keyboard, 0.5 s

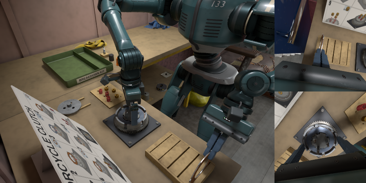R -27 445 495, -1 100 0, -21 0 98, 110. L 190 413 288, -39 86 -34, -66 0 75, 2. Base. Camera 515, -1 58 81, 100 1 0

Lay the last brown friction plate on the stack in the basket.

R> d2 r55 s2 k2 e2 l3 L> a1 r74 x2
